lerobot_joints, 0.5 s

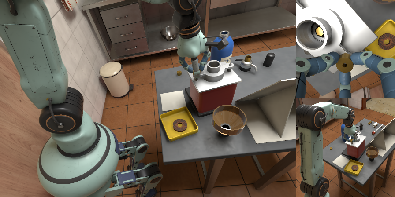R joints 10 0 108 2 51 168, 424 -78 203, 15 -4 -99, -99 -1 -15, 19, tips 0 -19 146, 15 8 146, -15 8 145. Torso joints 143. Base. Camera 150 -438 583, 15 66 -73, 89 -41 -20
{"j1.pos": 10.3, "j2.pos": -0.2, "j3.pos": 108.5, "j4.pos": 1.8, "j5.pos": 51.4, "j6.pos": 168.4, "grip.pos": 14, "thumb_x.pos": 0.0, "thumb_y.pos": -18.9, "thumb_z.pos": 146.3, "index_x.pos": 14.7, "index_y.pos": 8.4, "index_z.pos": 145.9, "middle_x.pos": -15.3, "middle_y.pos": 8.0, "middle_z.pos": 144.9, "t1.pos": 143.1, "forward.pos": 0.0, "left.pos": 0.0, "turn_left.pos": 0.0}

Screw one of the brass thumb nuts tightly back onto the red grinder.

{"j1.pos": 10.2, "j2.pos": -0.4, "j3.pos": 108.7, "j4.pos": 1.7, "j5.pos": 50.8, "j6.pos": 168.5, "grip.pos": 21, "thumb_x.pos": 0.0, "thumb_y.pos": -24.7, "thumb_z.pos": 146.5, "index_x.pos": 19.9, "index_y.pos": 11.4, "index_z.pos": 146.4, "middle_x.pos": -20.1, "middle_y.pos": 10.8, "middle_z.pos": 145.1, "t1.pos": 143.1, "forward.pos": 0.0, "left.pos": 0.0, "turn_left.pos": 0.0}
